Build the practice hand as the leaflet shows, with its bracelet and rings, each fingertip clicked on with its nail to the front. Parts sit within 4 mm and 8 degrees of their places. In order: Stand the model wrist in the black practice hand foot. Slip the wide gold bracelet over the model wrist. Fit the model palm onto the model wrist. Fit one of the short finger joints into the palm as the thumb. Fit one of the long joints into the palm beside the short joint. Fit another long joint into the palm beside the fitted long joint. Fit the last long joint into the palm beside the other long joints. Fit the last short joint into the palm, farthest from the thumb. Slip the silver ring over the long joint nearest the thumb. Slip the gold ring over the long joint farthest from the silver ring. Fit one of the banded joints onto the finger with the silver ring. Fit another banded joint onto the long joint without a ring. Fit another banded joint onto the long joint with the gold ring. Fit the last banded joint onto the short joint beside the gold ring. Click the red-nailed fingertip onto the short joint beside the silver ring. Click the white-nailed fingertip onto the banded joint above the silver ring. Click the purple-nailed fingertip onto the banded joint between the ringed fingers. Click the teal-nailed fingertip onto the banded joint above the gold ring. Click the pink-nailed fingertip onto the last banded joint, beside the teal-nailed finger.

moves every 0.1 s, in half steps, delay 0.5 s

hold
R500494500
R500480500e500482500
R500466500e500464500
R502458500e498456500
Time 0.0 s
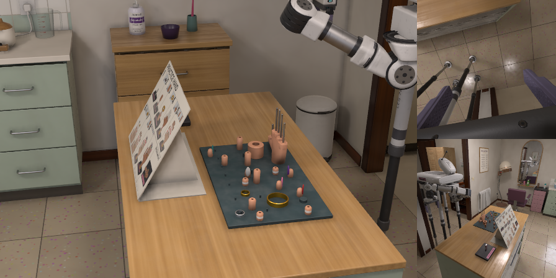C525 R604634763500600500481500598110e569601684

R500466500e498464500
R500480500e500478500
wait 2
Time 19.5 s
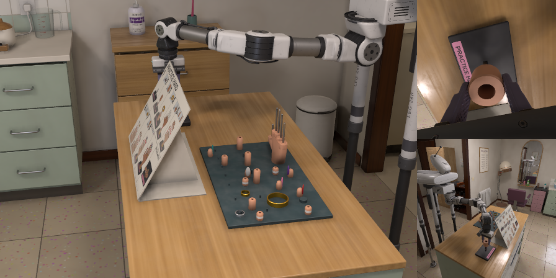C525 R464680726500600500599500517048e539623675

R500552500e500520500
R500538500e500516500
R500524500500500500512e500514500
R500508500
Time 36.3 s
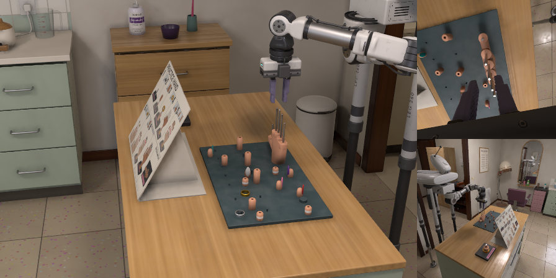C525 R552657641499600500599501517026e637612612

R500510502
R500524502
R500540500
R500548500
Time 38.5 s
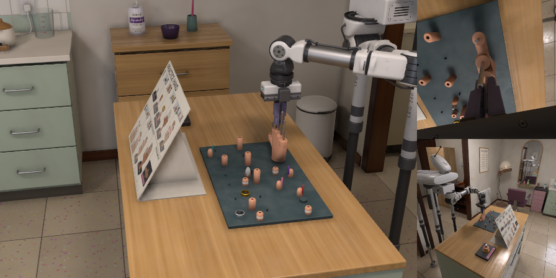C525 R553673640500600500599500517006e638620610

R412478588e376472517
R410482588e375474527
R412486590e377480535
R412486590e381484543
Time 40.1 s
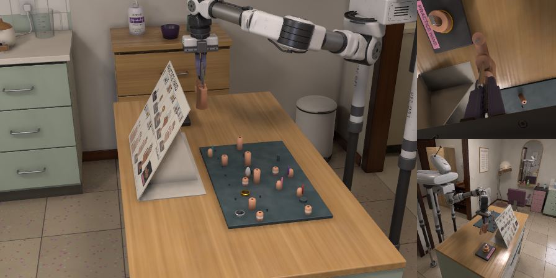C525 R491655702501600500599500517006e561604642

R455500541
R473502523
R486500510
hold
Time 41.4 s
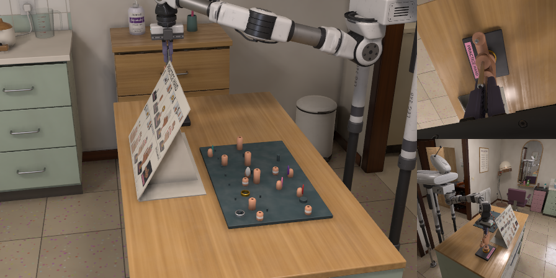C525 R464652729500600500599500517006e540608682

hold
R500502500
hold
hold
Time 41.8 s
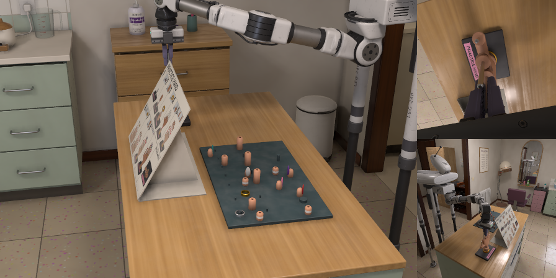C525 R464656729500600500599500517006e540609682

R500510500
R500522500
R500526500
R500522500500500500510
R502514500
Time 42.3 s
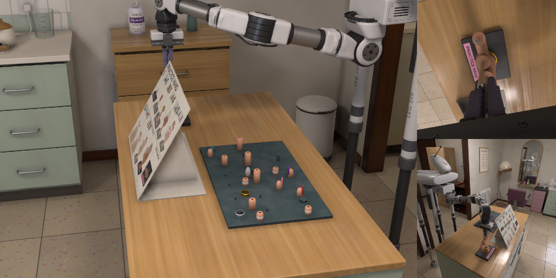C525 R464658729500600500599500517006e540611681

R502508500
R500500500
hold
hold
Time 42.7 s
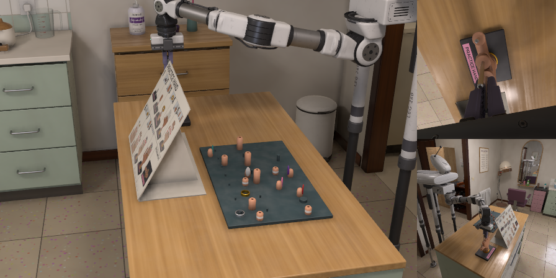C525 R464662729500600500599500517006e539612680

hold
hold
hold
R500488500
R500472500e504480506
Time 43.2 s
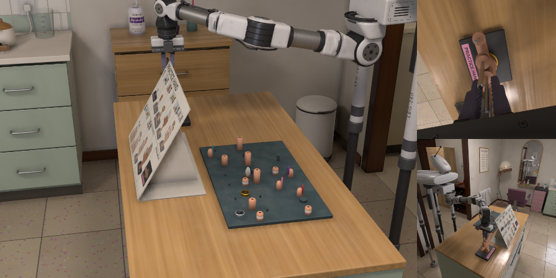C525 R464663729500600500599500517016e539614680

R500446500e504466514
R502430500500500500518
R508430494
R518444484500498500500
R531466471500496500500
R541484463500496500500
R551502451500494500500e530486421
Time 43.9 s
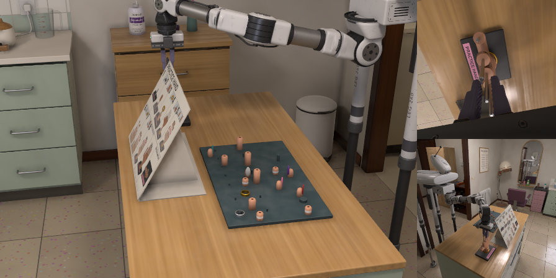C525 R464656729500600500599500517016e540608682

R557512443500492498500e538488413
R568524425500490498500e548496399
R576530414500490498500e560502389
R578534402500490498500e570506389
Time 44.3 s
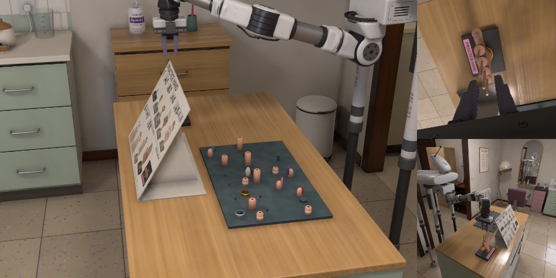C525 R468646726499600500598501518033e542604678

R574534398500490498500e576510396
R568538393500488498500e578514406
R562544393500488500500e582516414
R554552391500488500500e580522424
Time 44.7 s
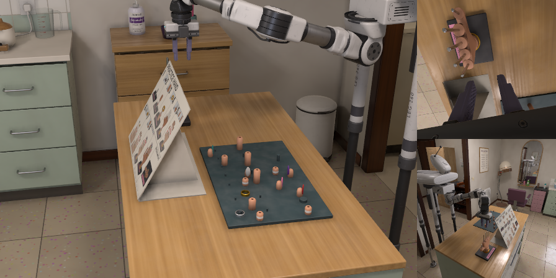C525 R479648715499600500597501523034e550602660

R548558393502490498500e577528434
R540562393500490498500e571532443
R534564391500490498500e571534449
R530562389500490500500e567532457
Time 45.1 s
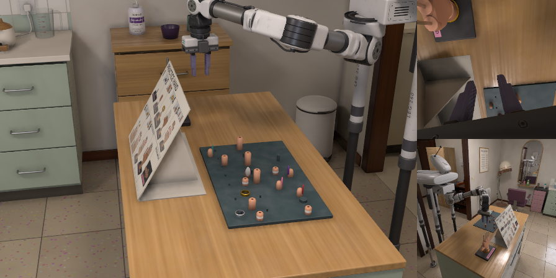C525 R495655694499600500595501531034e565604638

R526562389500488500500e563534463
R520562388500490500500e553536471
R514560388500490500500e546534477
R510556400500492500500e536532483
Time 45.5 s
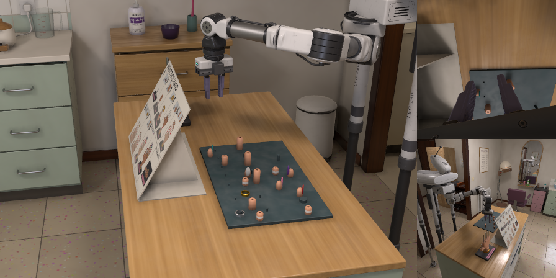C525 R505667672500600500592500538034e581609624

R506552420498492500500e524528489
R501540452e510520494
R500530478e502512498
R500516494e498506500
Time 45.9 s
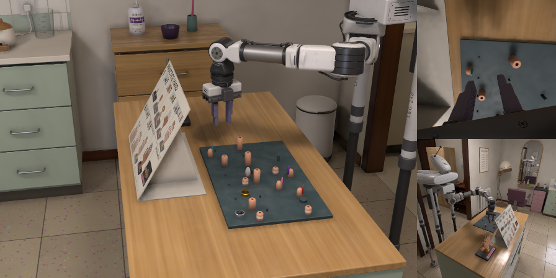C525 R510680648500600500589500545034e594617616

R500508498
hold
hold
hold
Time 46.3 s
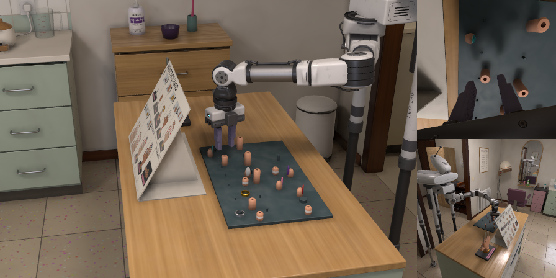C525 R512690632500600500587500550034e600623613

R500506502
R500514500
R500526500
R498532500
R498528500
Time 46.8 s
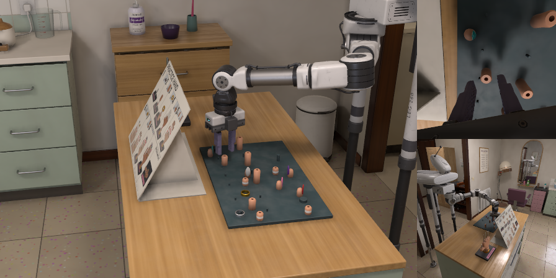C525 R512693631500600500587500550034e600624613

R500520500500500500466
R502512500
hold
hold
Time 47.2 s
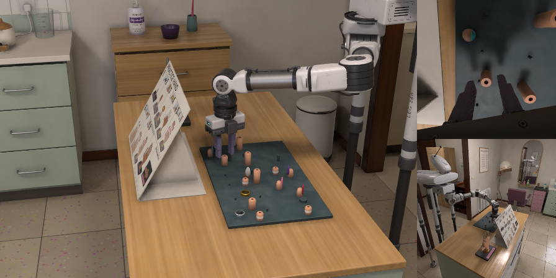C525 R512696631500600500587500550034e600625613

hold
hold
hold
R498488500
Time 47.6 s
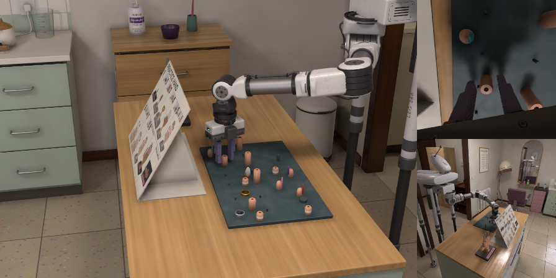C525 R512700631500600500587500550026e599628613

R498472502
R496444510e496466504
R494422520e494454506
R487396530500502500500e488448510
R485384536500504500500e480440516
R483378540e478440520
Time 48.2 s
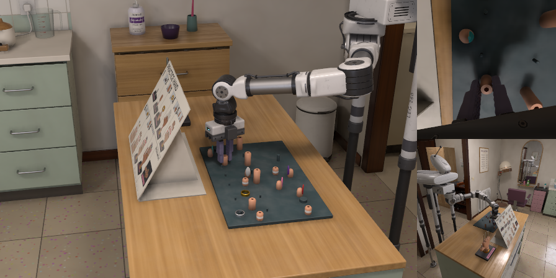C525 R512699631500600500587500550018e599628613

R479380544500504498500e473442523
R475398557500506498500e461448529
R466420575500508500500e451458533
R458442595500508500500e439472539
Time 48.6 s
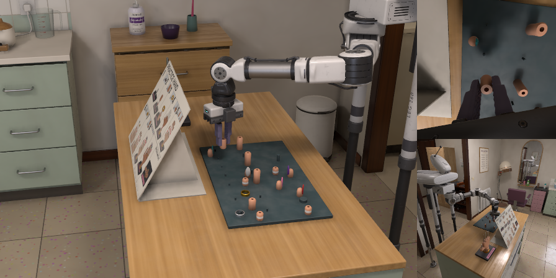C525 R510684634499600500587501549018e598620614

R452456607500508500500e427480546
R450462615500510500500e423480554
R450464615500510500500e423480562
R450462615500510500500e425480568
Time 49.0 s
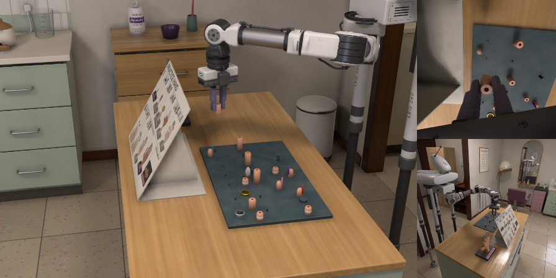C525 R506660644500600500589500546018e592607619

R450464615502510500500e426484574
R448472617502510502500e428488580
R447482619500510502500e428496586
R447492621500512502500e430502593
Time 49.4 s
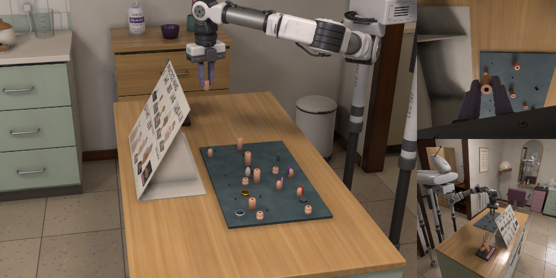C525 R497649665500600499591500541018e578602628

R447500621500512500500e434506601
R445504619500510500500e440512609
R445502619500510502500e446512617
R450504615500510502500e455514621
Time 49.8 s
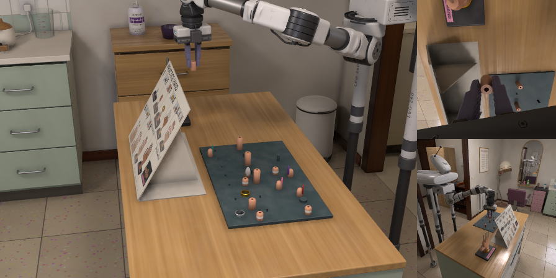C525 R486642689500600500594500534018e562599644

R454504607500508502500e465514623
R462510585500506502500e474516605
R471514563500506502500
R479524538
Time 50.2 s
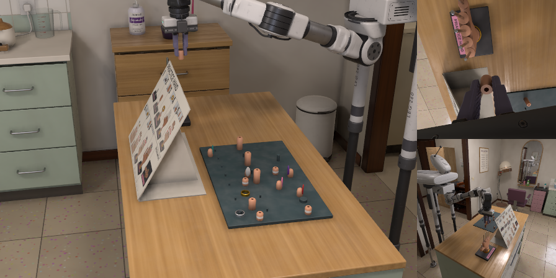C525 R475641714501600500596499526018e548600665

R487534524500504502500
R490554518
R492564520
R492556518
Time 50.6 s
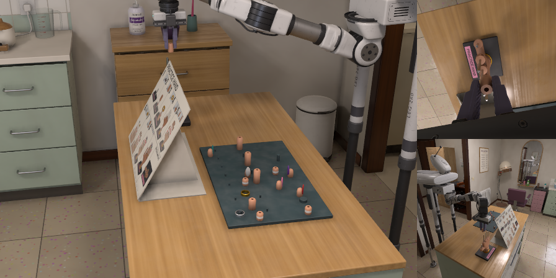C525 R466642736501600500598499520018e540603690

R496536510
R498518504
hold
R498502500
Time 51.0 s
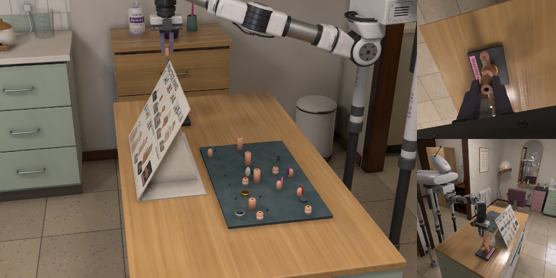C525 R462651743500600500598500518018e538609697

hold
R500500500
hold
hold
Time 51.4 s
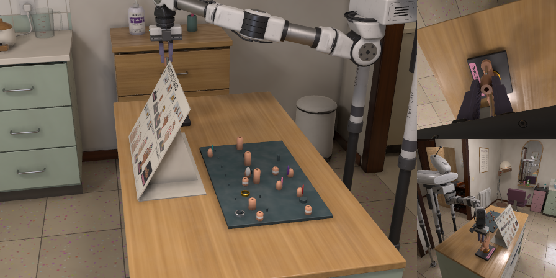C525 R461658745500600500598501518018e537612698

R502512498e500498494
R502524496
R502530494
R500526498
R500522498
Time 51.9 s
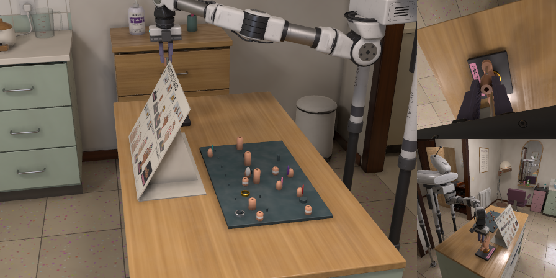C525 R461658745499600500598501518018e537612698

R500518500
R500510500
hold
R500500500
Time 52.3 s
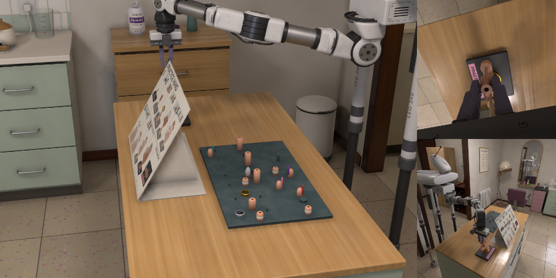C525 R461663744499600500598501518018e537613696

hold
R500502500
R500510500
R500518500
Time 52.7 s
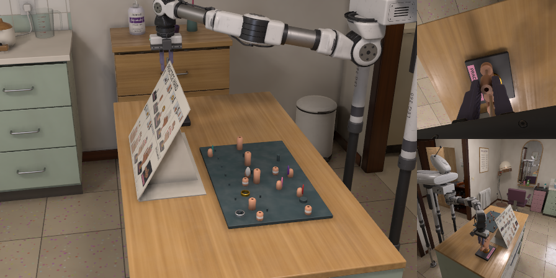C525 R461666744499600500598501518018e537615695

R500532500
R500540500
R500536500
R500524500500502500511
R500512500
R500506500
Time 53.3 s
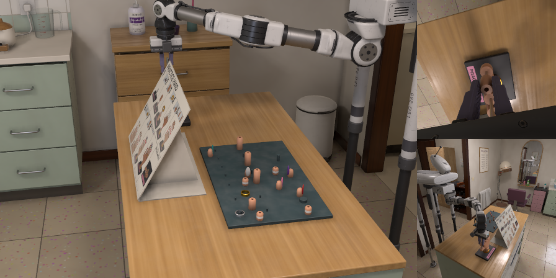C525 R461668744499600500598501518018e537616695

hold
hold
hold
hold
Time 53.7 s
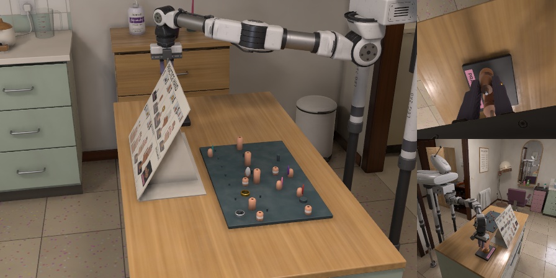C525 R461675744500600500599500517018e536620694

hold
R500486500e502486502
R500470500500500500504
R502442498
R506418494
R510398484e510448496
R516394478500498500500e514444488
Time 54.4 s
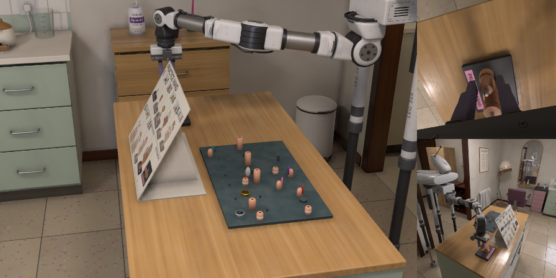C525 R461675744500600500599500517029e536619694

R521416470e515454472
R527444463e513468454
R537472445500498498500e520476422
R549488431e526480403
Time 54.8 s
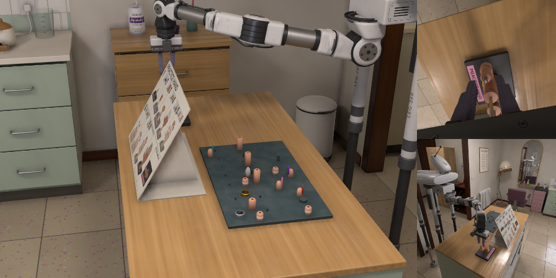C525 R462664744500600500599501517032e537614694

R552502429e530488401
R547510435500498500500e532494411
R549520431e536498411
R556530421500498498500e544504405
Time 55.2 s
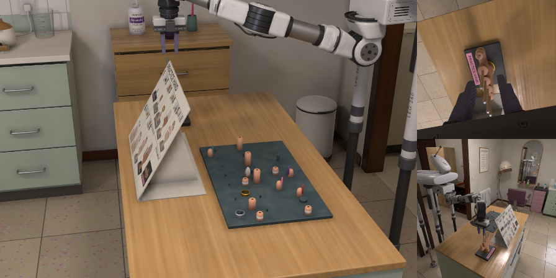C525 R466647738499600500598501518033e540605688

R566538409500498498500e554508397
R570542403502496498500e566510393
R572546400e574512398
R572552400500498498500
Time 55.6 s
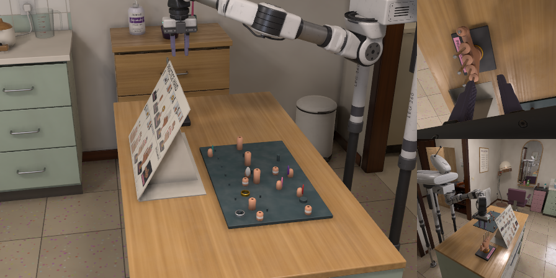C525 R476646724499600500598501519033e546602669

R570560401500498498500
R570564403500496498500e582528422
R568566405e586524430
R568564407500498500500e589526436
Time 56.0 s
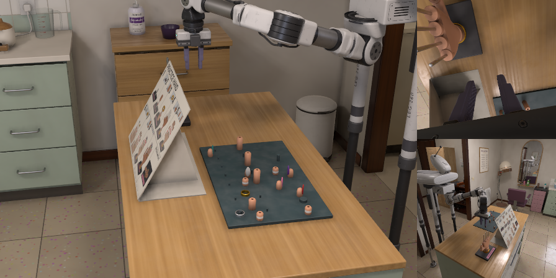C525 R489653707499600500598501521033e557603648

R568564407500498500500e591532442
R566566409e591534450
R558562419500498498500e581530462
R547556435500496500500e567524473
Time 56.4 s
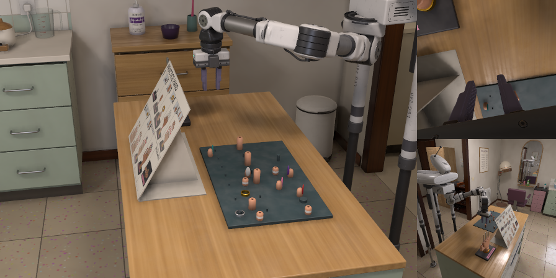C525 R504665686500600500597500523033e574608629

R529544461
R514532482
R504516494
R500508498
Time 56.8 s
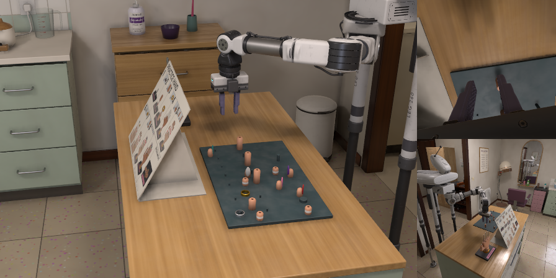C525 R518679667499600500597500524033e593614617

hold
hold
R500500500
hold
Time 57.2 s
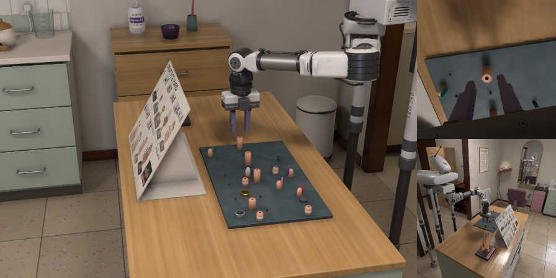C525 R525688658499600500597501526033e602619613

hold
R500510500
R500520500
R500530502
R500534502
R500532500
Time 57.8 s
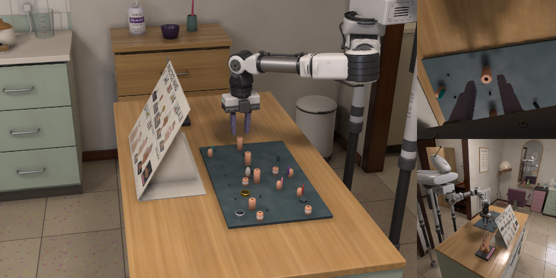C525 R525689657500600500597500526033e602619613

R500524500500500500467
R500514500
R500508500
hold
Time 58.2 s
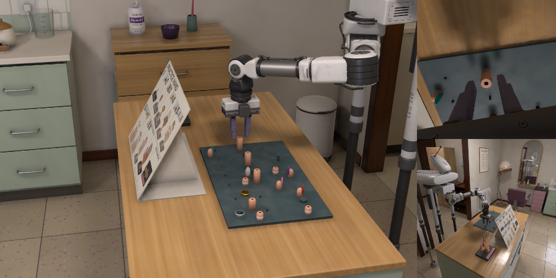C525 R525694658500600500597500526033e602621613

hold
hold
hold
hold
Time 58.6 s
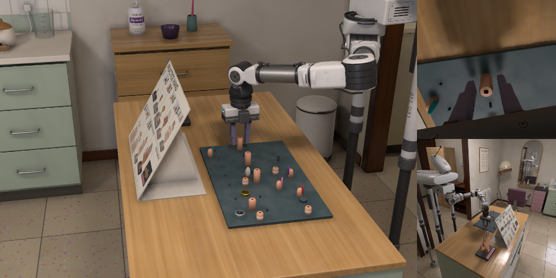C525 R525698658500600500597500526033e601624612

R500486500
R498472502e500478502
R494456508
R484444520
R465432543500502498500
R449426565e427462532
